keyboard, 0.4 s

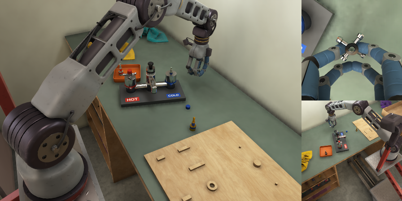R 204 615 945, -1 100 -1, 70 1 71, 14, tips 18 -14 145, 18 16 145, -18 5 141, -18 -4 141. Base. Camera 690, 0 64 77, 100 1 0

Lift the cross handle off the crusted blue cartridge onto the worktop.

> d3 f50 w2 x14
